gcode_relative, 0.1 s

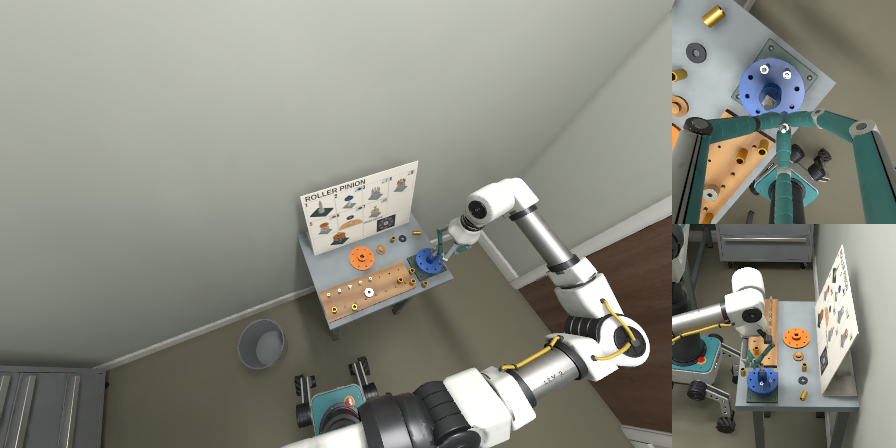R 452 -456 941, 0 1 -100, -97 -24 -1, 6, tips 0 -9 199, 7 5 200, -10 5 199. Base. Camera 195 -27 1723, 50 -12 -86, -24 -97 -1

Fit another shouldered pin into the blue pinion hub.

G91 G1 X-0.3 Y-2.0 Z-11.7 A0.0 B0.0 C0.0 S0.0
